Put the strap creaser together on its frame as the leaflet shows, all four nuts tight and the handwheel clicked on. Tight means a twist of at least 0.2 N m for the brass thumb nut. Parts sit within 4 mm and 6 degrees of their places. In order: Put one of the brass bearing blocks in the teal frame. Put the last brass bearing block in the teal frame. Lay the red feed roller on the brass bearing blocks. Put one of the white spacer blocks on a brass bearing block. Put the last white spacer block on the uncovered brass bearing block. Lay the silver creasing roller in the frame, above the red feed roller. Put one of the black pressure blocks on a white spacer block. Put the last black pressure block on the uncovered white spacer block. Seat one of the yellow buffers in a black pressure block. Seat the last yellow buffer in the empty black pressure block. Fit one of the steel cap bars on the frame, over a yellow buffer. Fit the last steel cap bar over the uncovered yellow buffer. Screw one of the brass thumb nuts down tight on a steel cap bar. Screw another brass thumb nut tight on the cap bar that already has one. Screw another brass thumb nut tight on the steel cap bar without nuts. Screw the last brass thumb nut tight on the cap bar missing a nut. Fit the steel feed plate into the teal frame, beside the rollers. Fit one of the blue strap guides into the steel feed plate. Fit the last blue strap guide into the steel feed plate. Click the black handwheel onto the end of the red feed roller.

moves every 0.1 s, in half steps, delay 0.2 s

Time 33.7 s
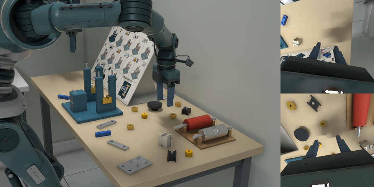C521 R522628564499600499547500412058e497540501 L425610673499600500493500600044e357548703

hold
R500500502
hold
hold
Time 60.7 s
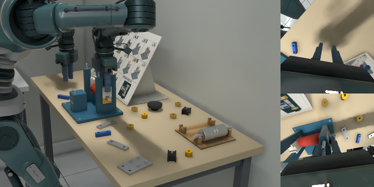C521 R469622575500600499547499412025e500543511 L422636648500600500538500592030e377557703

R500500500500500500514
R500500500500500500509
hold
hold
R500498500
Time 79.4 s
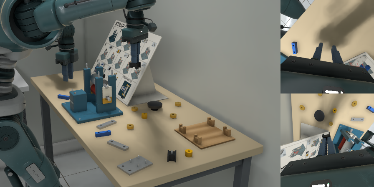C521 R493599592500600500453500412004e499530518 L422636648500600500538500592030e377557703

R409474522498432502500
R407478523498432502500
R409482522500434500500
R411488522502436500500e490488557
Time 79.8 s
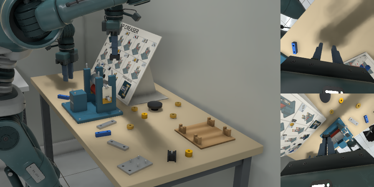C521 R471593597500600499508499400004e498526528 L422636648500600500538500592030e377557703

R418498520500442502500e490490556
R448518514500462502500
R479534507
R496530501
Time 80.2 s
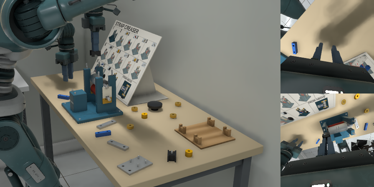C521 R455592601500600499547499412004e496524539 L422636648500600500538500592030e377557703

R500514500500500500500
R500504500
hold
hold
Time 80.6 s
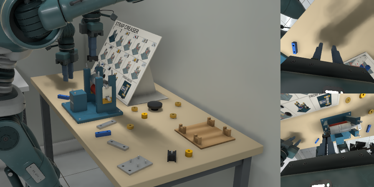C521 R455597601500600500548500412004e496526540 L422636648500600500538500592030e377557703

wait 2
R500502500
R500508500
R500512500
R500512500
R502512500
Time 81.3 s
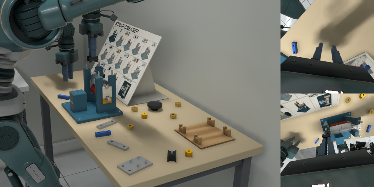C521 R455597601500600500548500412004e496527541 L422636648500600500538500592030e377557703

R502512500500500498500
R500510500
R500510500
R500512500
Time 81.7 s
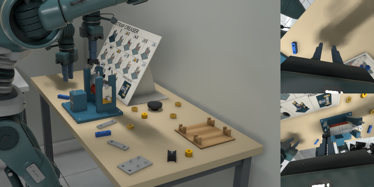C521 R455600601500600499548499412004e497528541 L422636648500600500538500592030e377557703

R500512500
R500512500
R500512500
R500512500
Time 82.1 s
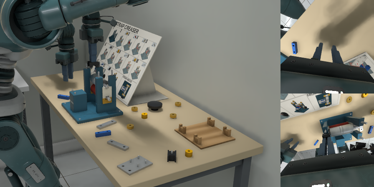C521 R455603601501600499548499412004e497530542 L422636648500600500538500592030e377557703

R500512500
R500508500
hold
hold
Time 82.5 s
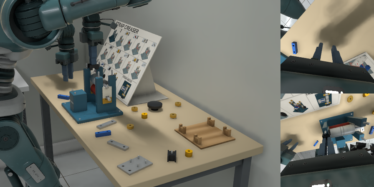C521 R455605601501600499548499412004e497531542 L422636648500600500538500592030e377557703

R500516500502500500500
R500532500
R500536500500502500500
R500532500
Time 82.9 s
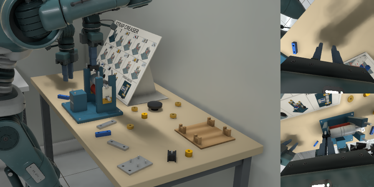C521 R455608601501600500548500412004e498533543 L422636648500600500538500592030e377557703

R500520500
hold
hold
R500500500
